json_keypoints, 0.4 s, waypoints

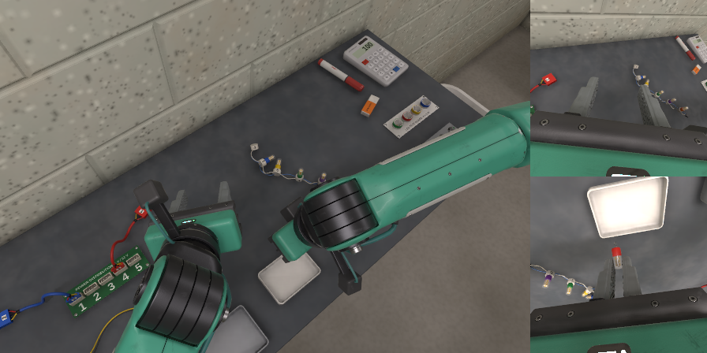R 603 -72 80, 28 2 -96, 0 100 2, 11. L 707 22 193, 65 -51 -56, -49 -85 19, 55. Camera 471 119 696, 35 -33 -87, -63 -78 4
{"right": {"points": [568.5, -74.7, 195.3, 602.6, -87.6, 80.0, 602.5, -56.7, 80.6]}, "left": {"points": [628.5, 83.0, 260.8, 688.6, -9.4, 200.3, 725.6, 54.1, 186.4]}}

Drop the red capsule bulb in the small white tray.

{"right": {"points": [547.4, -47.5, 170.8, 581.1, -59.3, 55.5, 580.9, -32.1, 55.9]}, "left": {"points": [597.0, 149.2, 299.4, 656.3, 55.9, 238.8, 694.7, 122.0, 224.5]}}
